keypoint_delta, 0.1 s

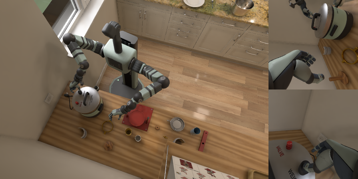R -494 1266 497, 9 91 -42, -98 1 -19, 26, tips 11 12 104, 12 66 105, 6 36 62, -8 34 55. L -152 1242 266, -20 84 -50, 98 17 -12, 44, tips 13 -10 104, 18 -67 105, 3 -67 105, -10 -68 102. Base. Camera 1527, 0 93 38, 100 0 0

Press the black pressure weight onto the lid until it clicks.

R501506498491502503500500505t494501500i500500500m500500500r500500500 L499500499496500501505502500t500500500i500500500m500500500r500500500 B500500500
